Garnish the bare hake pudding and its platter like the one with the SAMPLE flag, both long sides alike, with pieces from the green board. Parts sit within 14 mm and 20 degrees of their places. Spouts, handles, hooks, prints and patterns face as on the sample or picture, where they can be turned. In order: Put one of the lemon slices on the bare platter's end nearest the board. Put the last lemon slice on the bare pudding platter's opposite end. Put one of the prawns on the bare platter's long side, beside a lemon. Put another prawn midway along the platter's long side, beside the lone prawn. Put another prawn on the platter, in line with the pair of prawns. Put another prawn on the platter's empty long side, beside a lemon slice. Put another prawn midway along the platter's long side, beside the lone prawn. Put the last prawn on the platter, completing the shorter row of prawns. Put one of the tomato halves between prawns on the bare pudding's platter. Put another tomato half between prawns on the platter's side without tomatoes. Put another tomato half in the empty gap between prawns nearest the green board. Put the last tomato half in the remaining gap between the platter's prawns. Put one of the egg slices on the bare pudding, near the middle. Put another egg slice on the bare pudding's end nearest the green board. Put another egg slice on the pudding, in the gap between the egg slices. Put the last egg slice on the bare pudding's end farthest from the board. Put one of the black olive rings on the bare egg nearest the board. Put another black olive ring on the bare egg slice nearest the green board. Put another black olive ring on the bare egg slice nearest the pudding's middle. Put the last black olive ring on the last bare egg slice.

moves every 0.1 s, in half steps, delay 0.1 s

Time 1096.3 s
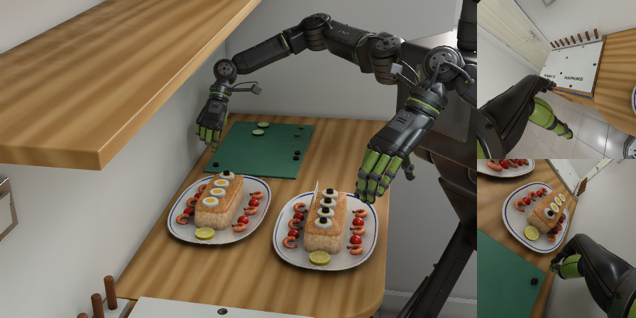C525 R476689675483599503477499403000t515540625i517551626m506544572r490540564l479540558e556616710 L565633505500600500585500553096t515512623i521394624m504394625r487393622l472396602e640610469

R500532532t500486500i498516500m500500503r500500502
R499542540t500485500i498516500
R499538536t500490500
R501526526501498503500
R503512514i500502500
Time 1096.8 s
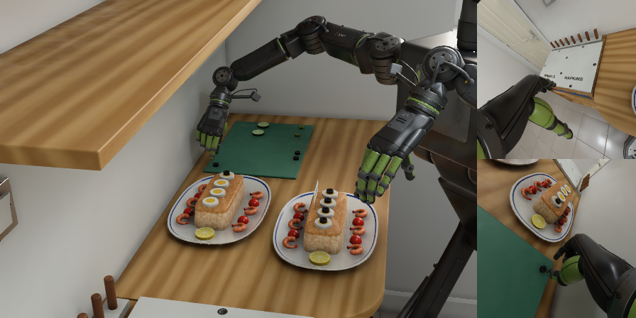C525 R476698684483599503478499403015t515526625i515567625m506544574r490540566l479540559e553618708 L564633505500600500585500553096t515512623i521394624m504394625r487393622l472396602e640610469

hold
hold
hold
hold
R502500501
R502506501
